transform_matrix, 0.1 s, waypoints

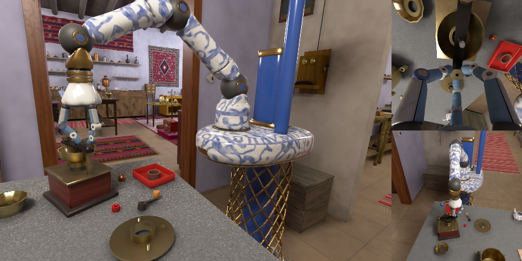R 603 26 984, -1 1 -100, -100 3 1, 20, tips 0 -17 145, 15 10 145, -16 9 146. Base. Camera 641 644 1140, -52 -83 -22, -85 53 4
matrix: -0.032 -0.999 -0.012 0.603 -0.999 0.032 0.014 0.026 -0.014 0.013 -1.000 0.984; gripper: 0.020; thumb: 0.000 -0.017 0.145; index: 0.015 0.010 0.145; middle: -0.016 0.009 0.146
base: 0.000 0.000 0.000

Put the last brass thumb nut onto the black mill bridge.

matrix: -0.032 -0.999 -0.012 0.603 -0.999 0.032 0.014 0.027 -0.013 0.012 -1.000 0.976; gripper: 0.005; thumb: -0.001 -0.005 0.140; index: -0.004 0.002 0.136; middle: 0.005 -0.002 0.134
